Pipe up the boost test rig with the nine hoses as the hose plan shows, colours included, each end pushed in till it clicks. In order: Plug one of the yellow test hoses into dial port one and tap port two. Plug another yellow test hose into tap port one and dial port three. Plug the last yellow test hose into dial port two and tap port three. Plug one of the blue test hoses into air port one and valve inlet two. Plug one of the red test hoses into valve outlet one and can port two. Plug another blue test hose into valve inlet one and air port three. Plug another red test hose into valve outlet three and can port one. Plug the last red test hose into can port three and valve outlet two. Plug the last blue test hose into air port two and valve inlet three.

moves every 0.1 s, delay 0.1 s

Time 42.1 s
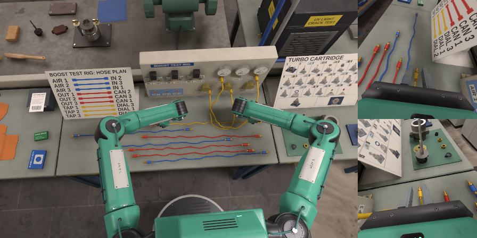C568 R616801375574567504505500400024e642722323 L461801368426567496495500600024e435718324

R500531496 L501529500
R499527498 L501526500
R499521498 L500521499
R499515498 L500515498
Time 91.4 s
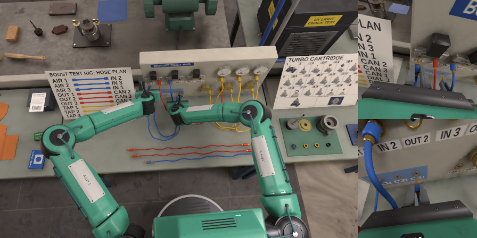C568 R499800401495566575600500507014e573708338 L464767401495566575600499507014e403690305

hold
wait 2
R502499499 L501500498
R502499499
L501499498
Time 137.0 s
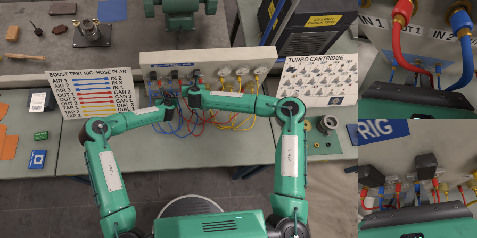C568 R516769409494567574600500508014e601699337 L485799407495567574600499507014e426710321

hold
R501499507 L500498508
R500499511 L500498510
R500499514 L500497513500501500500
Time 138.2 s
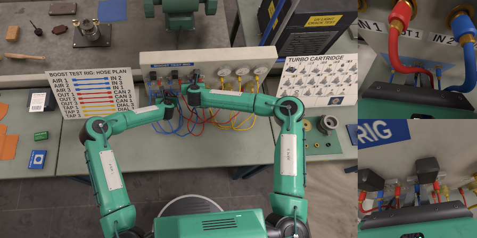C568 R516769411494567574600499508014e601699337 L484799409496565575600499506014e425710321

R502498498 L502498496
R502498498500500500500
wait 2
R501498499 L501498498
R501498501500500500510 L501498499499500500510
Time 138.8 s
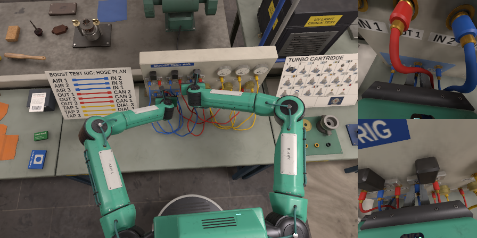C568 R516769411494567574600500508014e601699337 L484799409496566575600499506014e425710321

R501499501500500500506 L501498500499500500506
hold
hold
R500498498 L499498498
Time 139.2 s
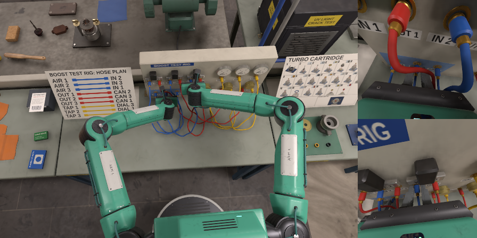C568 R516769411494567574600500508020e601699337 L485798409496566575600499506020e425710321

R501490489 L499491490
R503483480 L500483481e493484496
R506481474 L498476474
R509484471500500500504 L495474471500500500505
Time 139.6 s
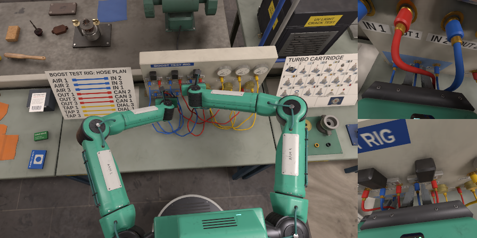C568 R517766407494567574600499508020e603697337 L485795405497566575600499506020e423706320

R513488469 L490471468
R516492467 L487469465
R519493466500501500500 L486467464499499501500
R520493466 L487467463
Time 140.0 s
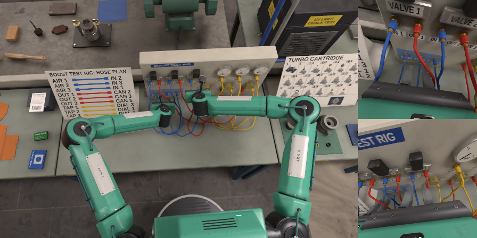C568 R522760395494567574600500508024e611692334 L481783392497566575600498506025e414697314

R522491466 L490465463
R525490467e524490489 L493465465e483475481
R529487468 L499462466e489473483
R533484469 L504461468e494473485
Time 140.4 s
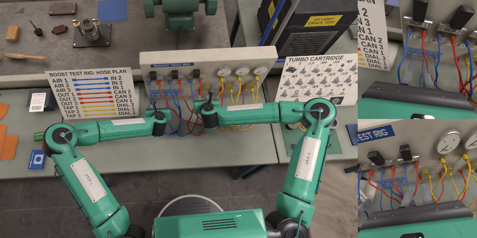C568 R531757381494567574600500508024e622689330 L477769377496566575600499506025e405687305

R536481472 L510460471
R538480474500501500500 L514460473499499501500
R535482478 L515464476
R529484482 L513470480
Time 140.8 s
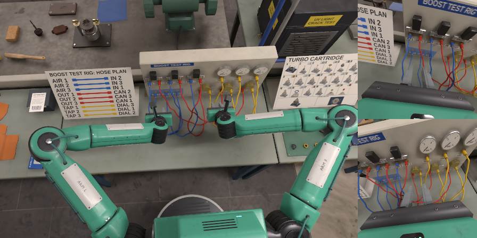C568 R546749369494566575600500508024e637684321 L480753365495567574600500507025e403675299

R516490490 L507483488
R504496496 L501494496
R499500500
hold
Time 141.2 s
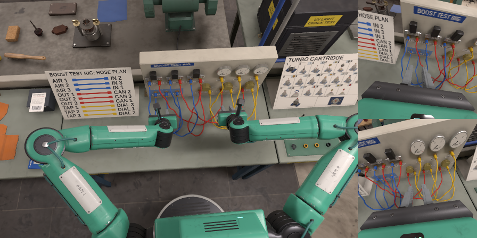C568 R554745364495566575600500507024e645683315 L484745359495567574600500507025e405670297

hold
hold
R501498497 L501498497
hold
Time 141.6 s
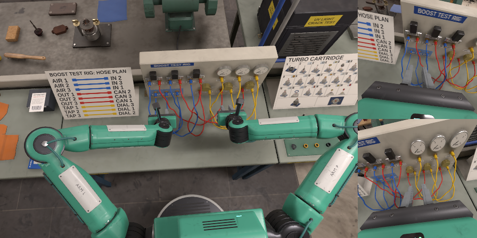C568 R553745364495567574600500507024e645683315 L483745360495567574600500507025e405670297

L500498498
R499499499
L500499499
hold
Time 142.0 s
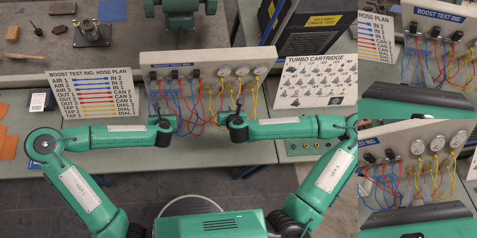C568 R554745364495567574600500507024e645683315 L484745359495567574600500507025e405670297

hold
hold
hold
hold
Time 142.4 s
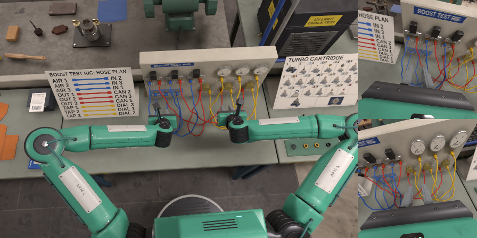C568 R553745364495567574600500507024e645683315 L484745359495567574600500507025e405670297

hold
hold
hold
hold
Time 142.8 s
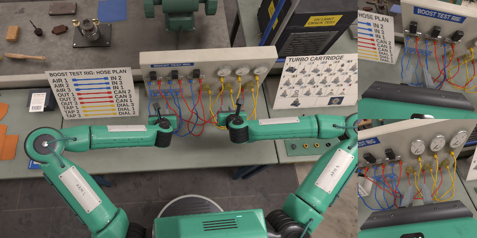C568 R553745364495567574600500507024e645683315 L484745359495567574600500507025e405670297

done
